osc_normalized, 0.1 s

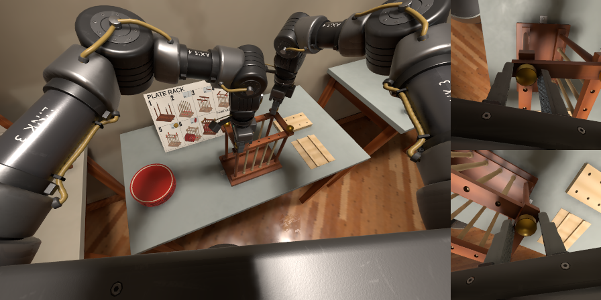R 651 -246 1068, 0 0 -100, 85 -53 0, 34. L 484 -79 1068, 0 0 -100, 99 11 0, 34. Base. Head -4 56. Camera 121 -5 1580, 56 -4 -83, -8 -100 0

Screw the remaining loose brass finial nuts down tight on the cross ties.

[0.001, -0.004, -0.002, 0.002, -0.002, 0.331, 0.37, -0.004, 0.002, -0.001, -0.001, 0.000, 0.318, 0.38, 0.000, 0.000, 0.000, 0.000, 0.000]
